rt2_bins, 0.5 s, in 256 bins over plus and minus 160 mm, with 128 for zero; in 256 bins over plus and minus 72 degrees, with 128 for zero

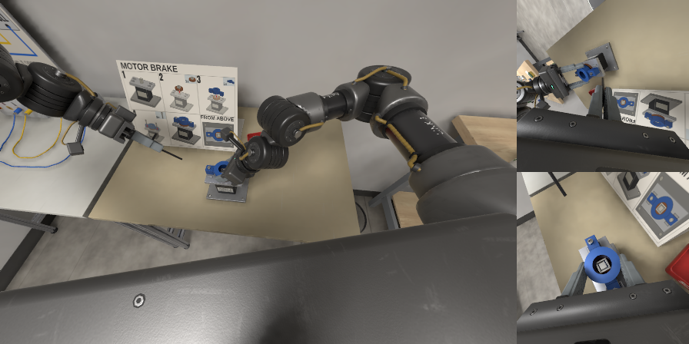R 427 51 980, 34 55 -76, 85 -52 0, 56. L 465 214 1078, -9 -60 -80, 74 49 -45, 5. Base. Head -8 59. Camera 116 -10 1466, 51 -7 -86, -15 -99 0

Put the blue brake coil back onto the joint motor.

0 129 128 133 126 129 130 148 128 128 128 128 128 128 255 128 128 128 128 128
